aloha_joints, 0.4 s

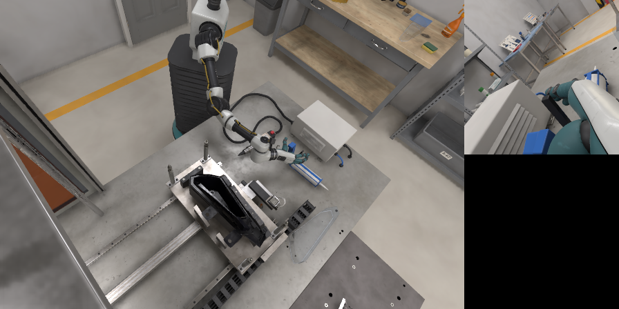R joints 37 53 51 118 -53 7, 605 -528 132, 52 83 -19, 85 -53 0, 96, tips 15 -23 118, 21 115 120, 4 117 119, -12 117 115, -28 113 96. Torso joints 278. Base. Camera 291 -1285 1182, 0 51 -86, 97 19 11
[0.643, 0.928, 0.896, 2.055, -0.917, 0.116, 1.00, 0.015, -0.023, 0.118, 0.021, 0.115, 0.120, 0.004, 0.117, 0.119, -0.012, 0.117, 0.115, -0.028, 0.113, 0.096, 0.278, 0.000, 0.000, 0.000]

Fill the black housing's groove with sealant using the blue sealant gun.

[0.705, 0.885, 0.728, 2.226, -0.987, -0.009, 1.00, 0.015, -0.023, 0.118, 0.021, 0.118, 0.117, 0.004, 0.117, 0.119, -0.012, 0.117, 0.115, -0.028, 0.114, 0.096, 0.278, 0.000, 0.000, -0.001]
